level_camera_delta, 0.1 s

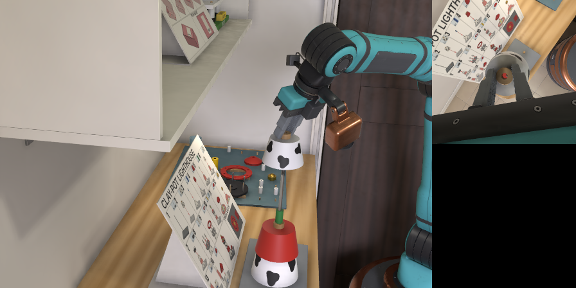R 165 405 1107, -27 89 37, 81 0 59, 25. Camera 1557, 1 37 93, 100 -3 0

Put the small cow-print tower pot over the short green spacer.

R503539493500500500475
